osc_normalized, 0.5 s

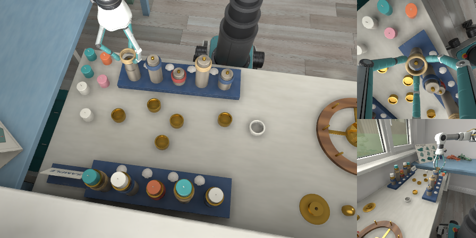R 358 -368 137, 0 0 -100, -45 89 -1, 46, tips 0 -29 199, 25 15 199, -25 15 199. Base. Camera 812 -128 779, -38 -8 -92, -14 99 -3

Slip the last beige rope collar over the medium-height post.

[0.008, 0.006, -0.115, 0.000, 0.000, 0.000, 0.65, 0.000, 0.000, 0.000, 0.000, 0.000, 0.000, 0.000, 0.000, 0.000, 0.000, 0.000, 0.000]
